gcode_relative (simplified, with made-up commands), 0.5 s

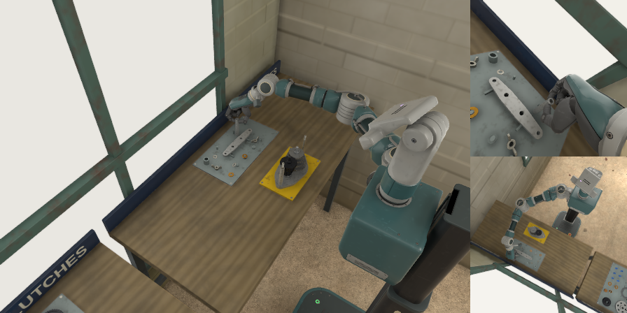R 704 -305 73, 1 12 -99, 94 34 5, 3, tips 18 33 107, 18 58 108, 7 44 68, -9 40 60, -21 39 55. Base. Camera 64 644 1091, 39 -56 -73, -82 -57 0

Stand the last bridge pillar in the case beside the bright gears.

G91 G1 X-9.8 Y-1.2 Z33.0 A0.0 B0.0 C0.0 S0.4
M100 (thumb) -1.0 -0.3 0.3
M100 (middle) 0.0 0.1 -3.3
M100 (ring) 0.1 0.8 -2.0
M100 (little) -0.5 0.6 -2.1
